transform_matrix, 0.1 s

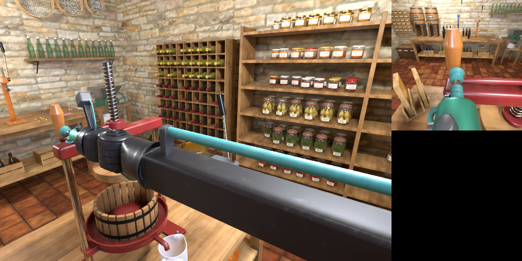R 901 963 1240, 66 75 4, 72 -65 24, 40. Camera 355 717 1403, 94 -12 -32, -14 -99 -2
matrix: -0.204 0.724 0.659 0.901 0.127 -0.648 0.751 0.963 0.971 0.236 0.040 1.240; gripper: 0.040

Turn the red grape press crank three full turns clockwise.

matrix: -0.195 0.711 0.676 0.933 0.137 -0.663 0.736 0.944 0.971 0.236 0.032 1.228
